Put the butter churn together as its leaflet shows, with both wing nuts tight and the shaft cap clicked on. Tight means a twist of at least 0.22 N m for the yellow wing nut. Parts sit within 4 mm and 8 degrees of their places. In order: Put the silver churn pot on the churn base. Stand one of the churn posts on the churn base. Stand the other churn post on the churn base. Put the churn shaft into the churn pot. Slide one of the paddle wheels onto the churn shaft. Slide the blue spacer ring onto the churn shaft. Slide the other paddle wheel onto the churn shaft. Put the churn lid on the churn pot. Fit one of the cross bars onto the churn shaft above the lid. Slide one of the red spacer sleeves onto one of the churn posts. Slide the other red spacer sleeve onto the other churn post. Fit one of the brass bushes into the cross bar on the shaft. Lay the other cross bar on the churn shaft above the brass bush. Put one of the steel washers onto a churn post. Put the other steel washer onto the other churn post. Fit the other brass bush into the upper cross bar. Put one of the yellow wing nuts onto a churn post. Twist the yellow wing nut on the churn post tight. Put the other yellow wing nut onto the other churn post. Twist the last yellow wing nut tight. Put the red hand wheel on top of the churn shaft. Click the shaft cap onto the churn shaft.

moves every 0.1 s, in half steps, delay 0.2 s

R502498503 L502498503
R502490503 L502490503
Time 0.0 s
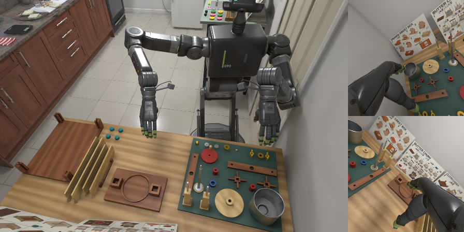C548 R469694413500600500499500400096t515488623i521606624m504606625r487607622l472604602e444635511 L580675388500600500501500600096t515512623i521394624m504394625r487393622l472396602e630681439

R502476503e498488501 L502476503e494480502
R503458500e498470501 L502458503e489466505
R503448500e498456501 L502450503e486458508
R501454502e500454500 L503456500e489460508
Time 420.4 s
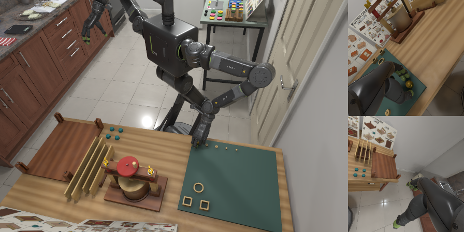C548 R382650543500600500426500433096t515488623i521606624m504606625r487607622l472604602e409618636 L524752429500600500554500584035t515478624i523428625m506429625r490460566l479461560e589645439

hold
L499498498500500500500
hold
L499500498
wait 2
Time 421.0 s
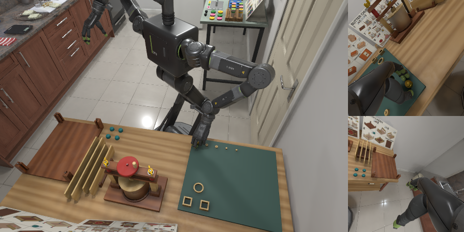C548 R382650543500600500426500433096t515488623i521606624m504606625r487607622l472604602e409618636 L524752429500600500554500584035t515478624i523428625m506429625r490460566l479461560e588646439

Lt500495500i500504500m500505500
hold
Li500504500m500505500
Lt500496500i500504500m500505500
Li500504500m500505500
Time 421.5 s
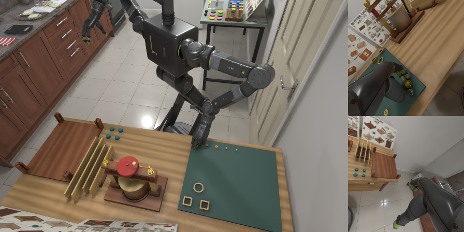C548 R382650543500600500426500433096t515488623i521606624m504606625r487607622l472604602e409618636 L524753429500600500554500584027t515474624i523431625m506433625r490460566l479461560e588646439

Lt500496500i500504500m500505500
Lt500496500i500504500m500505500
Lt500496500i500504500m500505500
Lt500496500i500505500m500505500
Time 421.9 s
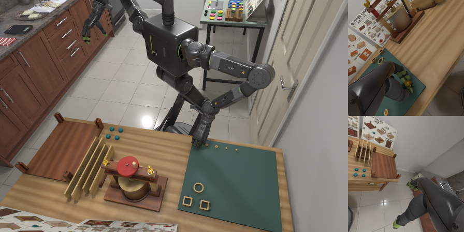C548 R382650543500600500426500433096t515488623i521606624m504606625r487607622l472604602e409618636 L524753429500600500554500584018t515470624i523436625m506439625r490460566l479461560e588646439

Lt500495499i500502500m500502499
Lt501485495i499505498m500506496r500500497l500500498
Lt503476491i498510496m499510494l501500497
Lt503476490i498511495m499511494r500500497
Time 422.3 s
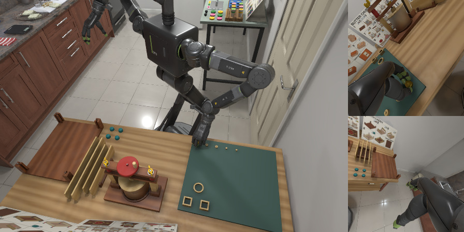C548 R382650543500600500426500433096t515488623i521606624m504606625r487607622l472604602e409618636 L524753429500600500554500584014t515469624i524438626m506441626r490460566l479461559e588646439

Lt503476491i498514495m499513494r500500497l501499497
Lt502477491r500500497
Ll500500498
Lr500500497l500500498
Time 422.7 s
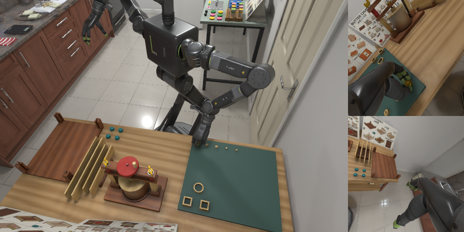C548 R382650543500600500426500433096t515488623i521606624m504606625r487607622l472604602e409618636 L524753429500600500554500584012t515467624i524438625m506442625r490460562l479460555e588646439

Lt502480493i498511496m500511495l500500498
Lt501484495i498509497m500509496r500499497l500499498
L497498500l500499498
L496498498r500499498l500499498
Lr500499498
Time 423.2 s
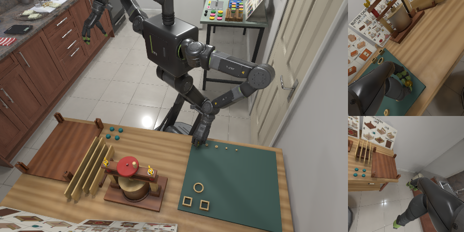C548 R382650543500600500426500433096t515488623i521606624m504606625r487607622l472604602e409618636 L524753429500600500554500584012t515467624i524438625m506442625r490459558l478460553e588646439

hold
hold
L499478498t502481493i498510497r500498499l500499500e513482518
L497454500e516464526
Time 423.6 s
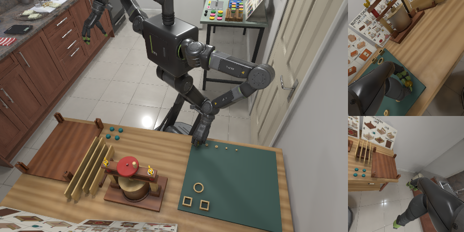C548 R382650543500600500426500433096t515488623i521606624m504606625r487607622l472604602e409618636 L523753429500600500554500584013t515468624i524438625m506442625r490458556l478459551e588646439

L491434494t502480493e515450528
L480426485i498511496m500510496e510450525
L457426464500502500500
L439428448500504500500t502480493i498512496
